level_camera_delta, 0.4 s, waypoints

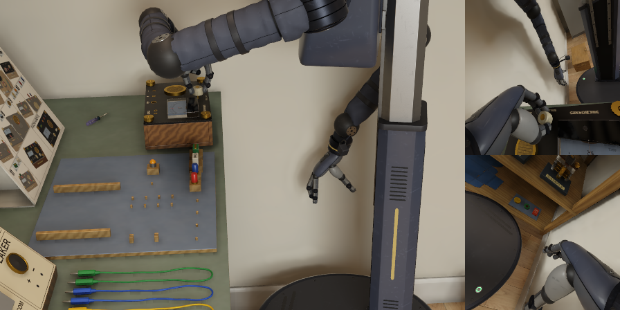R 260 1126 2025, 33 94 -4, -93 33 12, 96, tips 15 -12 123, 21 106 124, 4 106 125, -13 107 122, -28 104 102. L -119 733 1917, 0 100 0, -85 0 -53, 19, tips 14 -30 124, 24 -63 125, 6 -64 125, -10 -42 56, -22 -42 51. Base. Camera 1658, -2 44 90, 100 4 0

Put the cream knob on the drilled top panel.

R500500500t500500500i500500500r500500500 L500506500500500500485t504471488i497516494m499514494r499501501l500500500 B500500500
